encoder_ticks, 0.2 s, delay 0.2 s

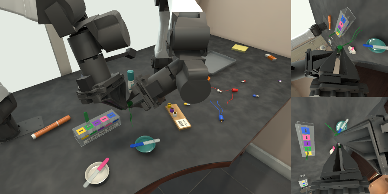R joints 54 3 102 57 104 109, 283 3 135, 38 10 -92, 77 52 38, 9. L joints 30 18 95 64 36 -28, 277 30 127, -37 -72 -59, 70 20 -69, 13. Camera 623 -146 447, -66 43 -61, 54 84 0
2661,2077,3203,2701,3235,3287,9,2389,2249,3123,2779,2457,1734,13

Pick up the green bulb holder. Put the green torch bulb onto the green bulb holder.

2650,2087,3183,2726,3219,3284,0,2389,2249,3123,2772,2447,1734,3
